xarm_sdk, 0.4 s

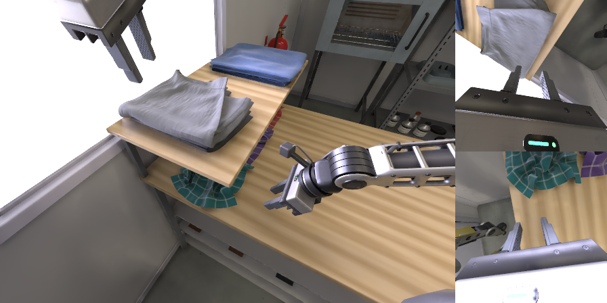R 348 -180 923, 32 40 -86, 78 -63 0, 39. L 446 56 1239, 36 -4 -93, -84 43 -34, 39. Base. Head -11 46. Camera 119 -16 1356, 68 -14 -72, -20 -98 0
right.set_servo_cartesian([347.9, -180.4, 923.1, -180.0, -30.6, 51.1])
right.set_gripper_position(302)
left.set_servo_cartesian([446.0, 56.4, 1239.1, -159.9, 7.3, -114.7])
left.set_gripper_position(304)
base.move(0.0, 0.0, 0.0)
head.move(-11.4, 45.8)

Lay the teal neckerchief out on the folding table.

right.set_servo_cartesian([369.4, -156.4, 876.3, -180.0, -34.6, 51.2])
left.set_servo_cartesian([445.0, 50.2, 1239.4, -161.5, 8.4, -113.6])
